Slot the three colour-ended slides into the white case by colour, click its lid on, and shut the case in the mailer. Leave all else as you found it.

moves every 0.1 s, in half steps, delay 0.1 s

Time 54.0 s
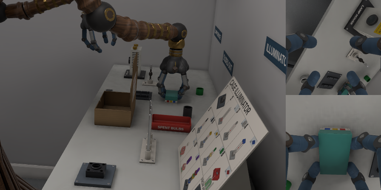C518 R539635656500600501433499575067t500456677i544507676m506542676r459494676e464543586 L451595717536592518517475595089t500555679i555500679m500445679r445500679e326558701

hold
R495526496
R496516494
R496496494
R496476494
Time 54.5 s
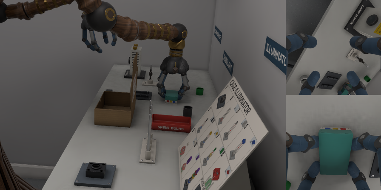C518 R539635656499600502433498574066t500456676i544508676m508542675r461492675e465543586 L452595717536592518517475595089t500555679i555500679m500445679r445500679e326559700

R495462496
R496460499
R494476498
R497492497
hold
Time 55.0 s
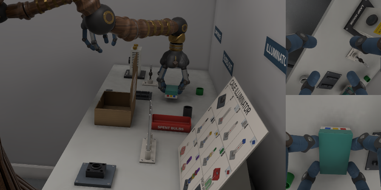C518 R538628656499600502433498574066t500456676i544508676m508542675r460492675e463545584 L451595717536592518517475595089t500555679i555500679m500445679r445500679e326558701

hold
hold
hold
hold
R498498495t500514495m493480493
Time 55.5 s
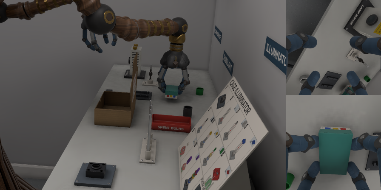C518 R539628656499600502433498574066t500456676i544508676m508542675r460492675e463545584 L452595717536592518517475595089t500555679i555500679m500445679r445500679e326558701

hold
R499498497
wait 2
R485490501503500497500
R466482505507500492500
R441472511509500486500
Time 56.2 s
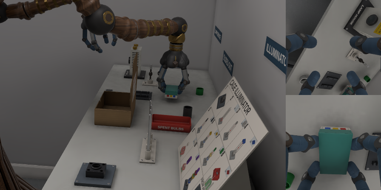C518 R538628656500600503433498574066t500456677i544508676m508541675r460492675e462546583 L452595717536592518517475595089t500555679i555500679m500445679r445500679e326558701

R420462517513500481500
R406456520518500479500
R403454523520500479500
R403454523521500482500
R404456521521500482500
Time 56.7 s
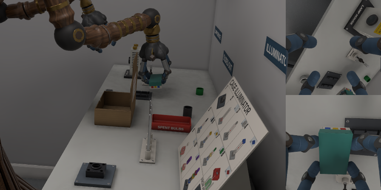C518 R517617662517597517433499574066t500456677i544508676m508541675r460492675e435560573 L451595717536592518517475595089t500555679i555500679m500445679r445500679e326558701

R406458516519500488500
R409458506515498493500
R411462488
R414468468504500501500
R419472448501500503500
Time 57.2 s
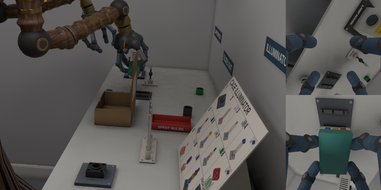C518 R492605665527591531432495573066t500456677i544508676m508541675r460492675e407566567 L452595717536592518517475595089t500555679i555500679m500445679r445500679e326558700

R423478435499500504500e403496481
R430482427
R440488422497500503500i478491492m494480492r520509492
R460498416495500502500e432486465
R479510408492500499500e452486456
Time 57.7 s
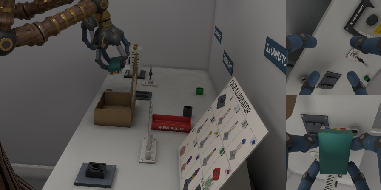C518 R473599648525592531433493573066t500456677i544508676m508541675r460492675e380564560 L451595717536592518517475595089t500555679i555500679m500445679r445500679e326559700

R499520400488500498500e462488463
R513524396486502497500
R519524397481504500500
R517526398476504502500
R517526402475504506500
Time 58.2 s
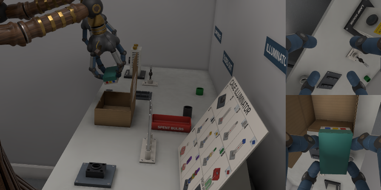C518 R472604621526594521433502575066t500456677i544508676m508541675r460492675e368560552 L452595717536592518517475595089t500555679i555500679m500445679r445500679e326559700

R515524410474502508500
R511516432479502505500
R507510456486502504500
R503504478492502504500
R501502492
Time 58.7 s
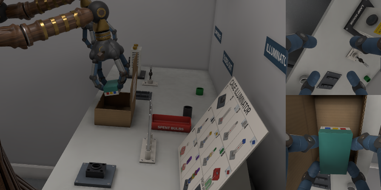C518 R476610600522598502435513575066t500456677i544508676m508541675r460492675e370561551 L452595717536592518517475595089t500555679i555500679m500445679r445500679e326559700

hold
hold
R498498499
hold
R501504498
R505512498501500504500
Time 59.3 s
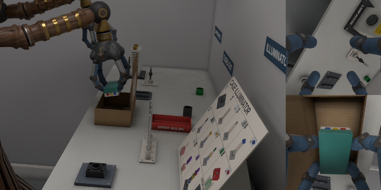C518 R476610599521598501435513575066t500456677i544508676m508541675r460492675e371561552 L452595717536592518517475595089t500555679i555500679m500445679r445500679e326559700

R509524499501498509500
R513540498502498513500
R513552498502500513500e529508519
R510554497500500511500
R505552498500500506500
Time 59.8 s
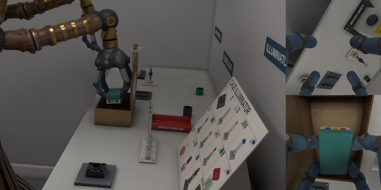C518 R479619599512599502433507574066t500456677i544508676m508541675r460492675e377563554 L452595717536592518517475595089t500555679i555500679m500445679r445500679e326558700

R503548499501500504500
R501540498501500504500
R501530498
R501520498501500503500
R498514499
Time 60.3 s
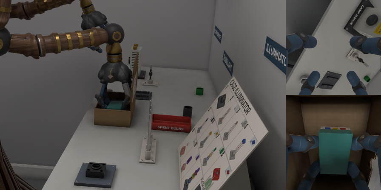C518 R480631599507600502433503574066t500456677i544508676m508541675r460492675e380563555 L452595717536592518517475595089t500555679i555500679m500445679r445500679e326558700

R498508499
hold
hold
Rt500511497i483496495m496485495r515504495 Lt500496500i497500500m500503500r503500500
Rt500504499i494498499m499495499r505502499 Lt500491500i492500500m500508500r508500500
Rt500499500i501500500m500501500r499500500 Lt500487500i488500500m500512500r512500500
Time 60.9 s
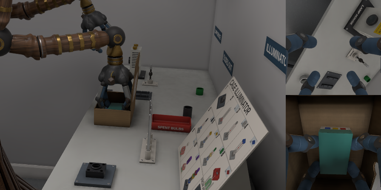C518 R480633600505600502433502574066t500455677i544508676m508541675r460492675e381564556 L452595717536592518517475595088t500554679i554500679m500446679r446500679e326558700

R499500497m500501500 Lt500487500i488500500m500512500r512500500
Rt500498500i502499500m500502500r499501500 Lt500494500i488500500m500512500r512500500
Ri502499500m499502500r498501500 Lt500495500i495500500m500505500r505500500
Rt500496500i504499500m499504500r496501500 Lt500499500
R499500497i505499500r496502500 Lt500494498i495500498m500505498r505500498
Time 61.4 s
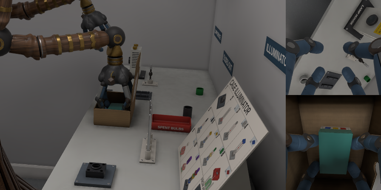C518 R480633600505600502433502574072t500453677i546508677m508544676r458491676e381564556 L452595717536592518517475595057t500538679i538500679m500462679r462500679e326558700

Rt500497499m500502500 Lt500498500i497500500m500502500r502500500
Rt500498499i505500500r498501500 Lt500497499i496500499m500504499r504500499
R499498497i504501500 Lt500495498i492500497m500508497r508500497
R499490497501500498500i504502500r500499500 Lt500501501i501500501m500500501r500500501
R498478499r501499500 Lt500503501
